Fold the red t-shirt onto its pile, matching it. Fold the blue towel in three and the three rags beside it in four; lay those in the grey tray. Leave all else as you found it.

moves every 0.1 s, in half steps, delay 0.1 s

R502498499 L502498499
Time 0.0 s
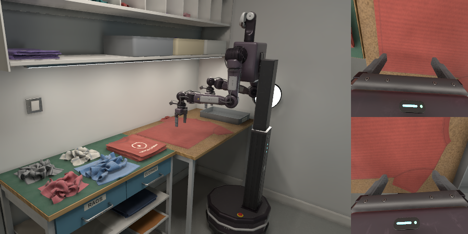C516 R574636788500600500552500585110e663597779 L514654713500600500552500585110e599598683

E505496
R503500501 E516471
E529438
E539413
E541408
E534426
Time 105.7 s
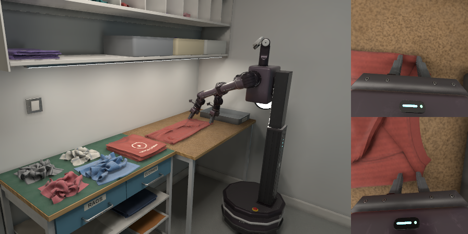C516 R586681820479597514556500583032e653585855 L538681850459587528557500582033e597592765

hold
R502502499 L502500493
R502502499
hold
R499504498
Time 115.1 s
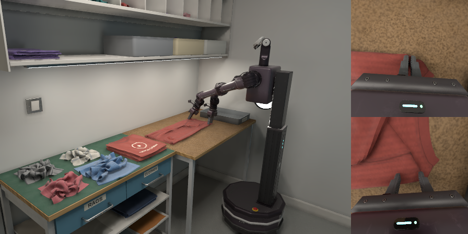C516 R583682817488599507556501583043e648587851 L536682848459586529557500582005e595592764

R498506494500500500495
R497506492
R497506492500500500494
R497506492
R497506492498500501494
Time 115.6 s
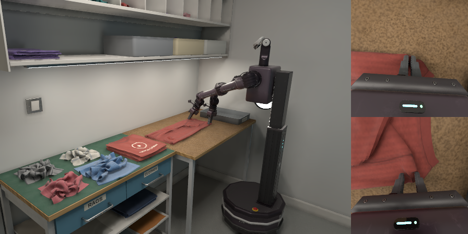C516 R582682816488599507556501583025e647587850 L536682848459586529557500582005e595592764

R497506492
R497508492500500500494
R497508491
R499506492500500500495
R499508492
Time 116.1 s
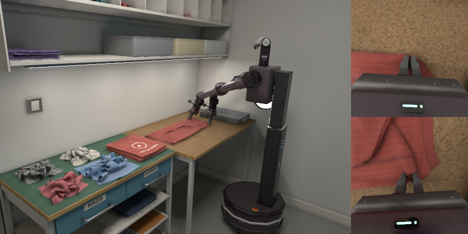C516 R581682815488599507556501583015e647587849 L536681848459586529557500582005e595592764

R499508492498500501496
R497508491
R497508491
hold
R499508492e492494496
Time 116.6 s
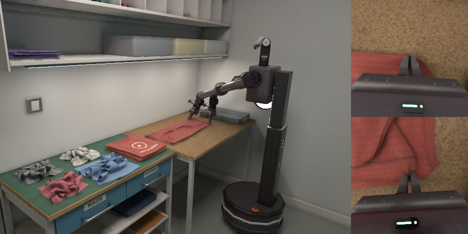C516 R581682814488599506556501583007e646588848 L536681848459586529557500582005e595592764

Re488484496
hold
hold
hold
hold
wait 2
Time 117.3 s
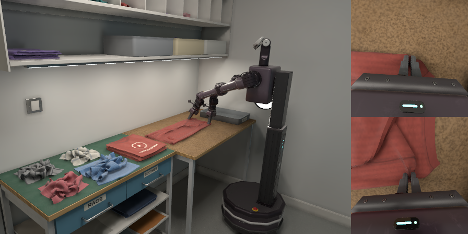C516 R581682814488599507556501583007e645585848 L536681848459586529557500582005e595592763

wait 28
R499500490501500504500 L500498487
R496494489504500507500 L499492484
R494484487508502510500 L495484479e457504466
R494474483508502512500 L494474477e456500464
R491468480508500512500 L493470475e462494469
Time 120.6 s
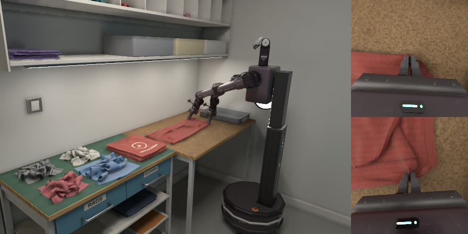C516 R579680812483598511556501583006e644584848 L535680846459587528556500583005e588593759

R490468478508500512500 L491468474e467494471
R488470477508500510500 L488468472
R485472475507500508500 L486468473
R484474472505500509500 L486472473
R484476472504500507500 L486476471
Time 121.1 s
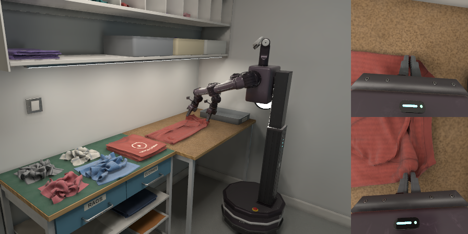C516 R575672806473595518556501583006e641582846 L531671839459586528557500582004e577591748

R483478470504500505500 L483480470
R483480470503500503500 L483482468
R485484474503500503500 L484484472
R486488477 L488486477
R492490484501500502500 L492490482
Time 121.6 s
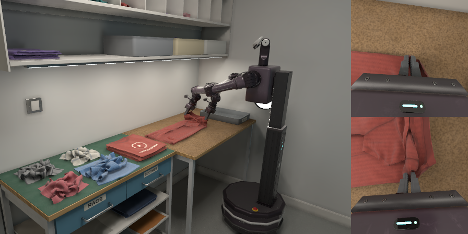C516 R570667799469593521556500583006e636581840 L526667832459587528557500582004e571590739

R497492491e490490489 L496492489500498500500
R498496494e494494494 L500496494
hold
hold
hold
hold
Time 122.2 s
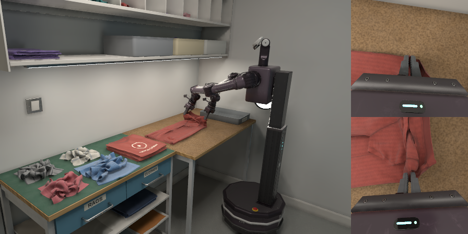C516 R569666797469593521556500583006e634579837 L525666830459587528556500583004e569590737

hold
R506498500 L505498502
hold
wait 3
R502498499500500500497 L501498497500500500497
hold
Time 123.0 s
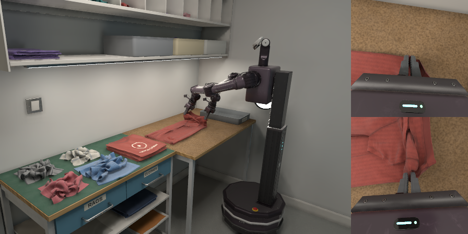C516 R569666797469593521556500583006e634579838 L525666830459587528556500583004e569590737

hold
hold
hold
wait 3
B500502500
B500508500
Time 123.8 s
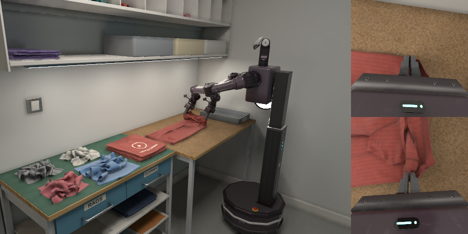C516 R569666797469593521556500583004e634579838 L525666830459587528556500583003e569590737

B500517500
B500525500
B500534500
B500541500
B500547500
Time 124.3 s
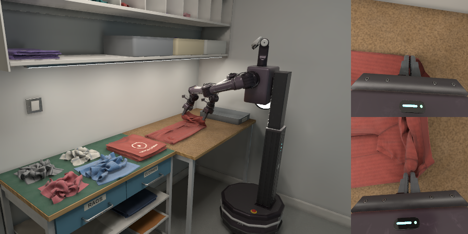C516 R564666789469593520556501583004e628579829 L519666822459587528556500583003e563590728

B499552500
B499556500
B500559500
B500561500
B500562500
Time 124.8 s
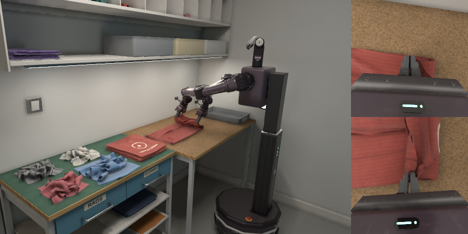C516 R547666764469593521556501583004e612579805 L503666797459587528556500583003e547590704

R502500499 B500562500
B500560500
B500556500
L504498501 B500552500
B500547500
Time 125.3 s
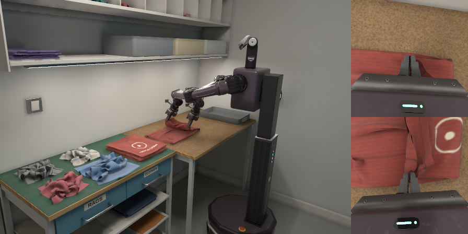C516 R528666736469593521556500583004e593580777 L483666769459587528556500583003e528590677

B499541500
B499534500
B500527500
B500518499
B500509499
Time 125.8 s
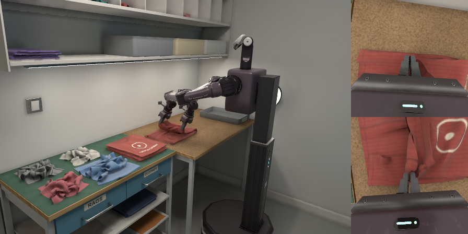C516 R516666718469593521556500583004e581580760 L471666752459587528556500583003e516590659

hold
hold
hold
hold
hold
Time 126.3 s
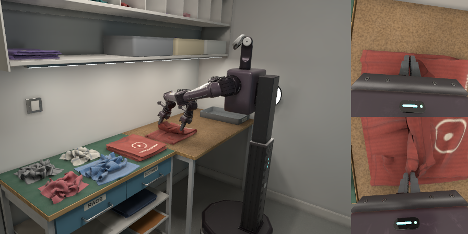C516 R515666718469593521557501582004e580580758 L471666751459587528556500583003e515590658

hold
hold
hold
hold
hold
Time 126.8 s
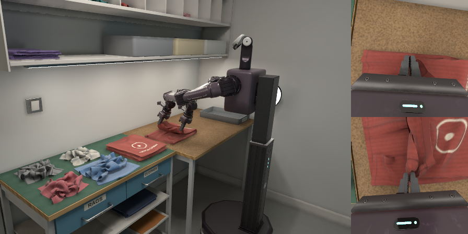C516 R515666717469593521557500582004e580580758 L470666750459587528556500583003e514590657

hold
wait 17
B500506500
B500518500
B500531500
B500538501
